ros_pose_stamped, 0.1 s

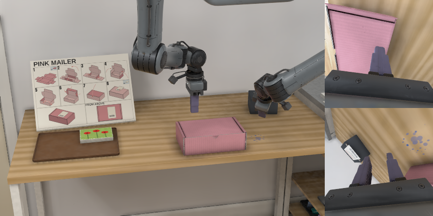R 347 -222 853, 65 -25 -72, -54 52 -66, 35. L 372 53 872, 0 0 -100, 100 -2 0, 0. Base. Camera -1344 467 1585, 92 -15 -37, -18 -98 -2
right_pose: {position: {x: 0.3475, y: -0.2219, z: 0.8527}, orientation: {x: -0.404, y: 0.835, z: -0.273, w: 0.255}}
right_gripper: {position: 0.0349}
left_pose: {position: {x: 0.3719, y: 0.0526, z: 0.8720}, orientation: {x: 0.716, y: 0.698, z: 0.001, w: 0.001}}
left_gripper: {position: 0.0000}
base: {forward: 0.0000, left: 0.0000, turn_left: 0.000}

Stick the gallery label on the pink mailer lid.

right_pose: {position: {x: 0.3858, y: -0.2428, z: 0.8509}, orientation: {x: -0.457, y: 0.792, z: -0.307, w: 0.267}}
left_pose: {position: {x: 0.3719, y: 0.0530, z: 0.8720}, orientation: {x: 0.716, y: 0.699, z: 0.000, w: 0.001}}
left_gripper: {position: 0.0001}
